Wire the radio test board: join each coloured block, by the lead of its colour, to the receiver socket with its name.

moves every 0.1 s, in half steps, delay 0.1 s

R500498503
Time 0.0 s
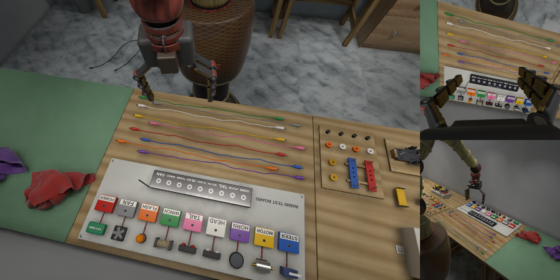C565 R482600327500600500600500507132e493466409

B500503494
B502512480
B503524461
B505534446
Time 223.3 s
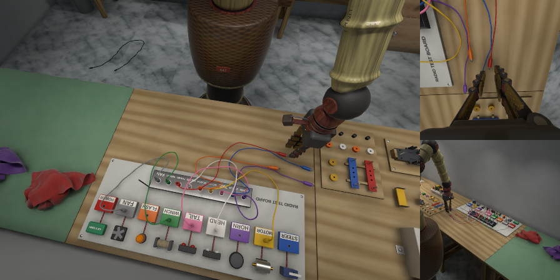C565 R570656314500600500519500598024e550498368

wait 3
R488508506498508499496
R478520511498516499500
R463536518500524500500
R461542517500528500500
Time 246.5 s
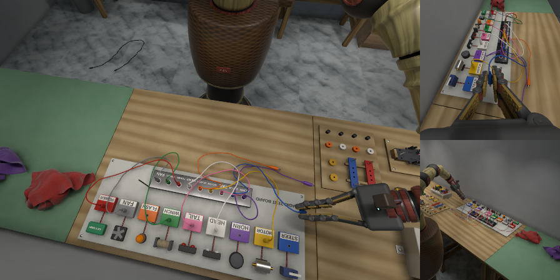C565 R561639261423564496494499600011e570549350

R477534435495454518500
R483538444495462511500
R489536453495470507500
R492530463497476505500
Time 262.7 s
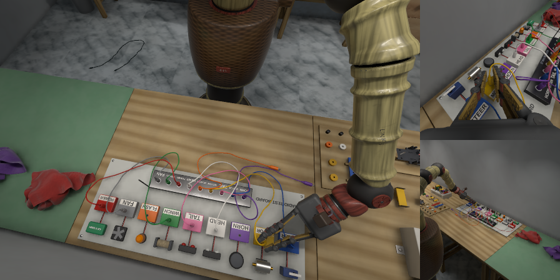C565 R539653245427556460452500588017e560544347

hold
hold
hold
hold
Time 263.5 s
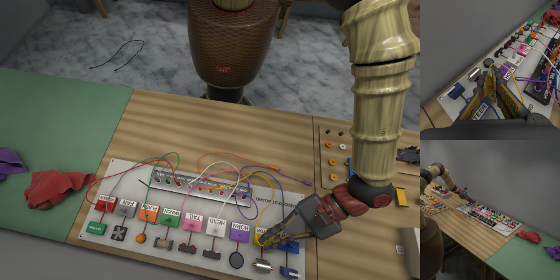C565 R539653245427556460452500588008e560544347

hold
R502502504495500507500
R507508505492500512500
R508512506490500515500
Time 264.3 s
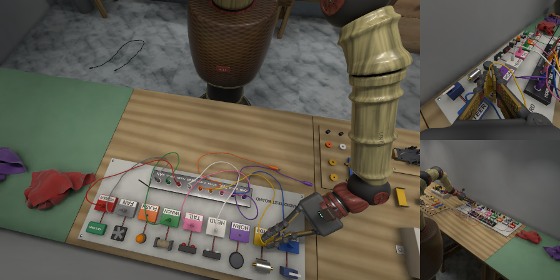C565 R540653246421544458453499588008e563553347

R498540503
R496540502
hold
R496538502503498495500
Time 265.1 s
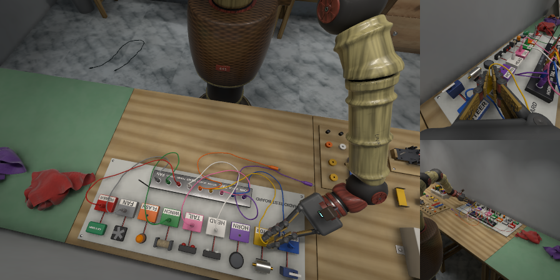C565 R541655246420542457453500588009e564557347

R498492503
hold
hold
R499510504
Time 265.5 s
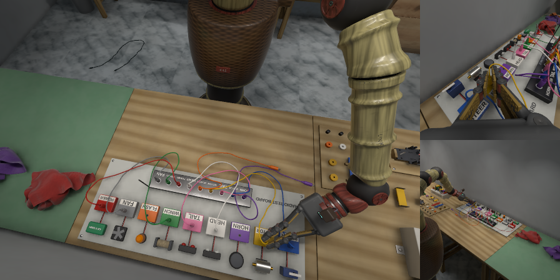C565 R541655246421545458452499588009e564553348

R498524503
R496536502
R494546501
R496550502
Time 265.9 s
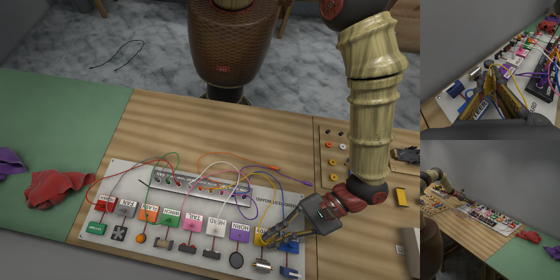C565 R541655246421543457452500588009e564555347

R498552503
R496552502
R493552503
hold
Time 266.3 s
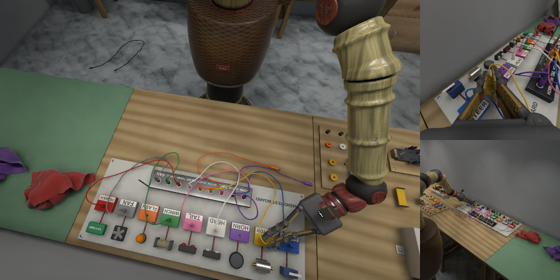C565 R541655246420541457453501588009e564559347

hold
R496524502
R498500503
R498494503
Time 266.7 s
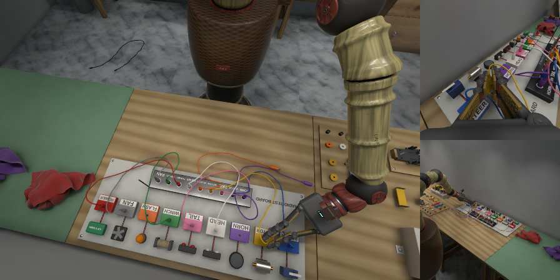C565 R541655246420542457452500588009e564558347

R499494504
hold
hold
R499496504499500497510
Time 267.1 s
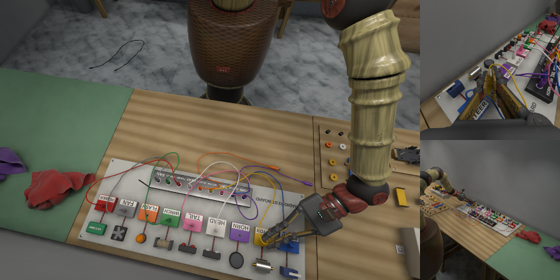C565 R541655246421545457452499588009e564553348

R499496504499500497509
hold
hold
Re506514492
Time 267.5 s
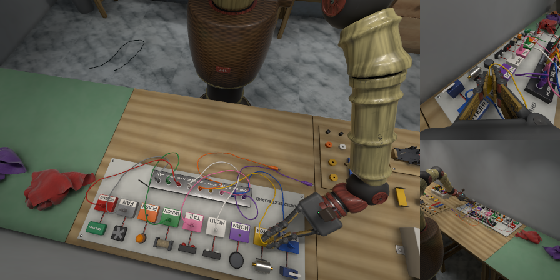C565 R541655246422545457452500588010e564552348

R499498504
hold
hold
hold
hold
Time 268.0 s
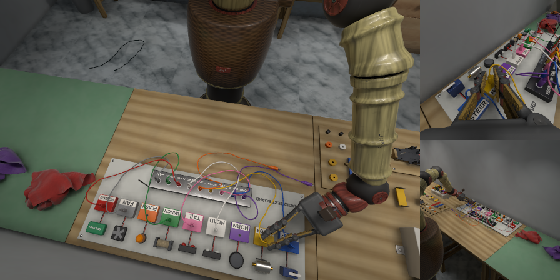C565 R541655246422546457452500588018e564551347

R505490506
R516480511
R532466520
R546456529502500497506
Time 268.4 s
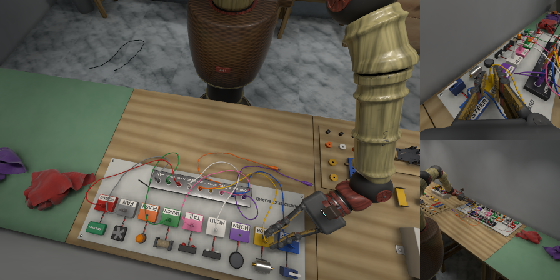C565 R544653247422546457452500588018e565550348

R560438536503500492500
R570424543506502487500
R564424552512510479500
R552434555516518470500
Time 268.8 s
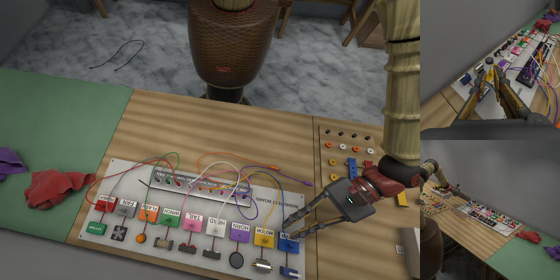C565 R556641255425552459452500588021e570538353

R531452558518530456500
R515470566519542448500
R502490574518548442500
R499506582516550438500
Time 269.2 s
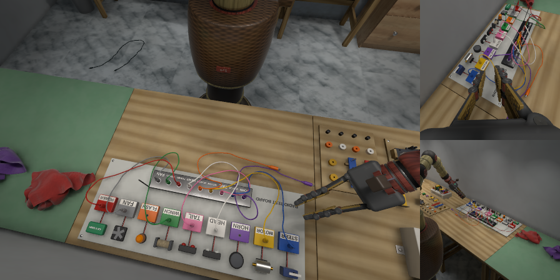C565 R562633267438576481472501596024e567521357

R497528593510546436500
R496544597505542436500
R496562601502536441500
R496570597500530447500
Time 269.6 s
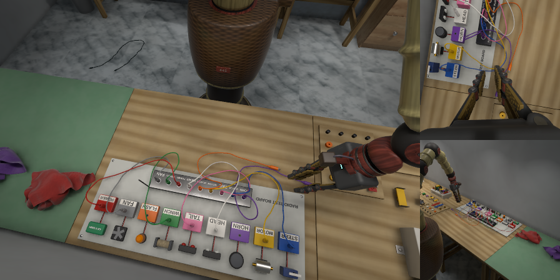C565 R562640284472596500502501600024e554506360

R496568583498524457500
R496558563497518469500
R496542541498512482500
R496528527
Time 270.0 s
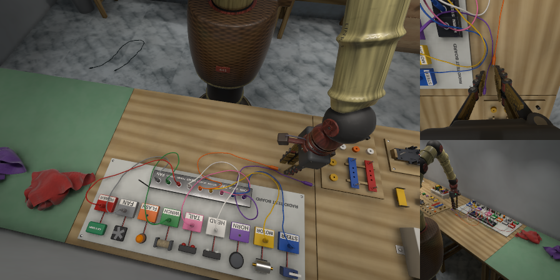C565 R562653299498600500517500598024e545501363

R498512513
R497504508501502498500
hold
hold
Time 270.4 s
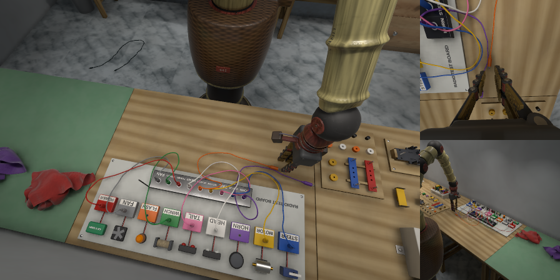C565 R561656301500600500520500598024e544502362

hold
R499496502
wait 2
R485510507500504500496
R472524510500510500500
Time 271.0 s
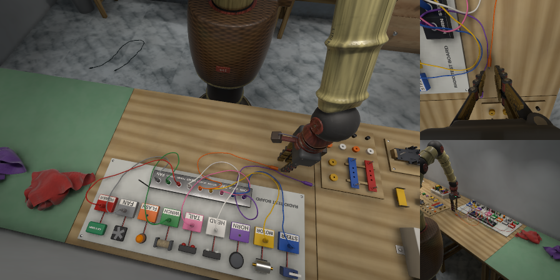C565 R561656301500600500520500598024e544502362

R458542515500516500500
R457546514498518499500
R469544513
R485532507499506502500
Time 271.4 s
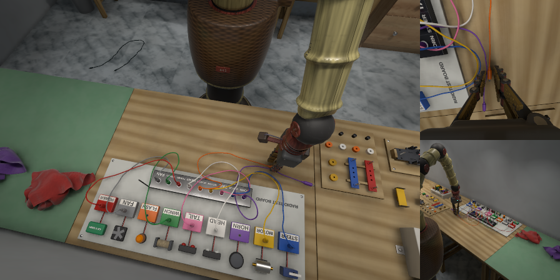C565 R554665303500600501530499595020e541506359

R498514503499502502500
hold
hold
R501500503500500500490
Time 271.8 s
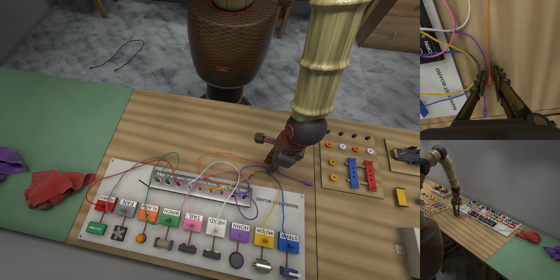C565 R553667304500600500531500595020e540509358

R501500503500500500490
R501500503500500500490
hold
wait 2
R499500502500500500486
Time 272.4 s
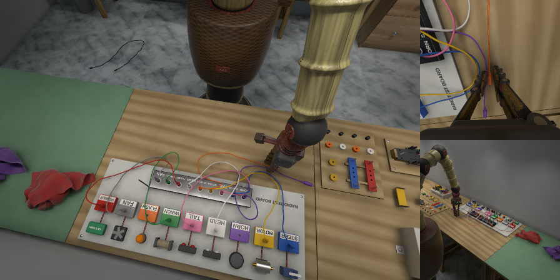C565 R553668304500600500532500595015e541509358

hold
hold
hold
hold
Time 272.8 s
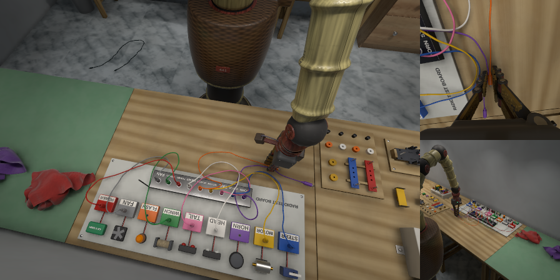C565 R553668303500600500532500595011e541509358

hold
R499484504
R499468502
R495452489
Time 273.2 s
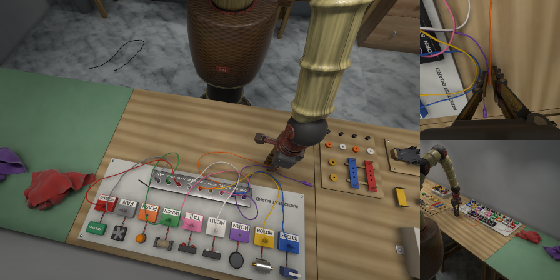C565 R553667304500600500532500595011e541508358

R490452479
R491466482
hold
hold
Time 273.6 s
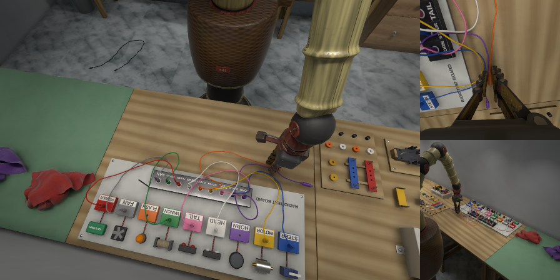C565 R552659300500600500532500595011e539504360

hold
hold
hold
hold
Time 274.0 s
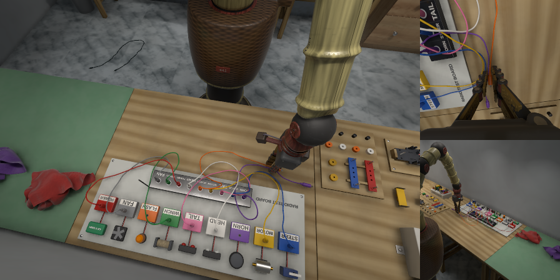C565 R552659300500600500532500595011e539504360

hold
hold
hold
hold
